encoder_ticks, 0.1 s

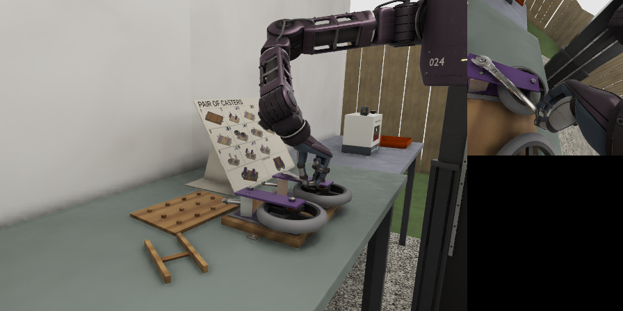R joints 85 29 -124 88 122 -75 -130, 371 -125 97, -3 0 -100, -100 7 3, 13, tips 12 25 105, 20 50 105, 6 50 105, -8 36 47, -18 35 43. Torso joints 776. Base. Camera 836 449 307, -41 -89 -21, -91 42 1
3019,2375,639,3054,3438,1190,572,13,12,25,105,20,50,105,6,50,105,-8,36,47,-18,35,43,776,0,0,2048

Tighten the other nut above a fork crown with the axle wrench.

3019,2373,640,3055,3438,1190,573,0,12,45,98,19,45,103,5,39,100,-8,35,47,-18,35,43,776,0,0,2048
